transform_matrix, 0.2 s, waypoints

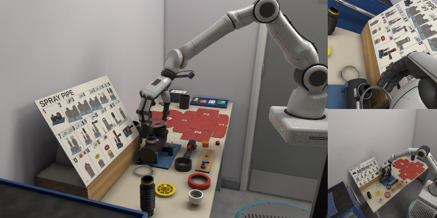R 734 121 176, 1 1 -100, 71 71 2, 74, tips 22 17 177, 34 113 178, 9 113 178, -15 61 79, -31 60 72. Base. Camera 573 1182 586, 11 -94 -32, -99 -12 1
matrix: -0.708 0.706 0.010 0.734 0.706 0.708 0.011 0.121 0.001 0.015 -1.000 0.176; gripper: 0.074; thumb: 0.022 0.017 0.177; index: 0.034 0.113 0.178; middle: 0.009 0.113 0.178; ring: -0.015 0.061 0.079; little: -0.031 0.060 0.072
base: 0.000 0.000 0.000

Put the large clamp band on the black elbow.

matrix: -0.708 0.706 0.000 0.728 0.706 0.708 0.005 0.072 0.004 0.004 -1.000 0.170; gripper: 0.059; thumb: 0.022 0.030 0.175; index: 0.033 0.106 0.177; middle: 0.009 0.106 0.177
